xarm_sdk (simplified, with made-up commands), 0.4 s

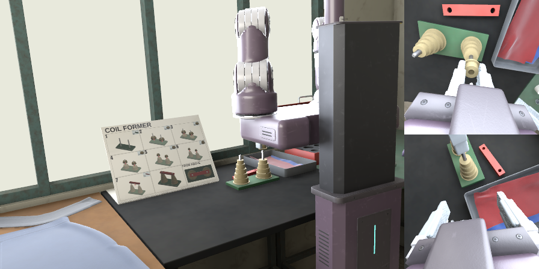R 338 -165 148, 6 68 -73, 99 -11 -2, 93. L 347 -22 147, 0 -1 -100, 8 -100 1, 25. Base. Camera -832 747 460, 90 -39 -18, -41 -91 -7
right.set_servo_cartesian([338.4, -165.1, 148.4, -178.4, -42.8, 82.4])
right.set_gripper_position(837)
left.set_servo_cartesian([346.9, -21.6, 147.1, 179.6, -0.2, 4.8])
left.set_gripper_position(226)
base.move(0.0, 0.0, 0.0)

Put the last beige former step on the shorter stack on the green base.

right.set_servo_cartesian([338.4, -165.1, 148.4, -178.4, -42.7, 82.4])
left.set_servo_cartesian([347.2, -20.5, 143.6, 179.6, -0.2, 4.8])
left.set_gripper_position(9)
